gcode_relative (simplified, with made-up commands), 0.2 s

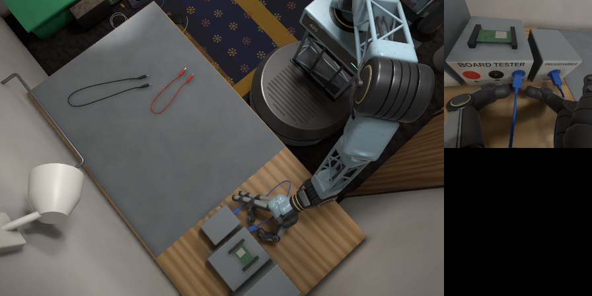R 778 311 38, 81 -17 -56, -16 -98 7, 27, tips 0 -26 157, 30 124 157, 0 24 160, -30 122 160. Camera 831 188 1207, -13 -14 -98, -74 67 0

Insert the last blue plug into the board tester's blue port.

G91 G1 X0.0 Y1.4 Z0.2 A0.0 B0.0 C0.0 S18.7
M100 (thumb) 0.0 4.9 0.0
M100 (middle) 0.0 -4.0 0.1
M100 (ring) 0.0 -1.2 1.1
